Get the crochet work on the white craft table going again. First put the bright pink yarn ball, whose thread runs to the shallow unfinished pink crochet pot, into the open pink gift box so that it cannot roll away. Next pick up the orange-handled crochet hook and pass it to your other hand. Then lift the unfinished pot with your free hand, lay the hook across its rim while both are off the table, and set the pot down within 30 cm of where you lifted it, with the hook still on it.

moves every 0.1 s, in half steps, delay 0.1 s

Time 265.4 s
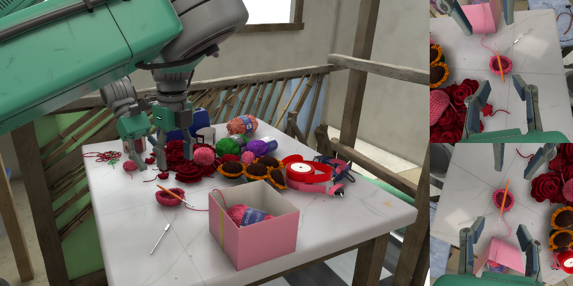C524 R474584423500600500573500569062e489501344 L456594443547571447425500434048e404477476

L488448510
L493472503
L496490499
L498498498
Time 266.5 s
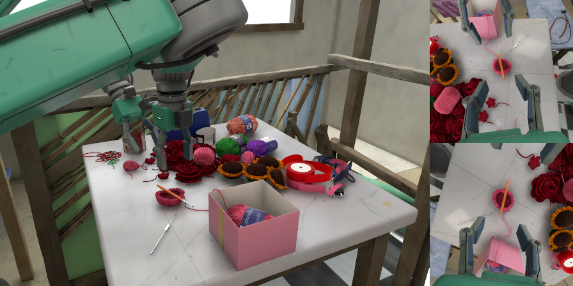C524 R474584423500600500573500569062e489501344 L454585445547570447425500434052e395469475

done
